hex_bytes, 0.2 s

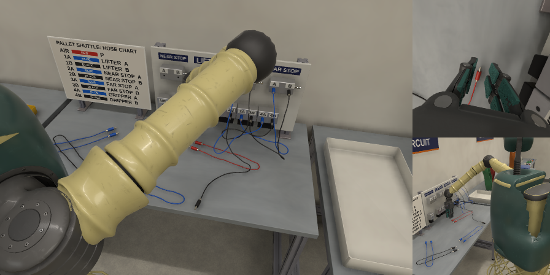R -40 807 996, -5 100 2, 35 0 94, 28. Base. Camera 1665, 2 65 76, 100 -3 0

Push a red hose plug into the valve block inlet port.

64B8168728057FB7E0BFC800800800
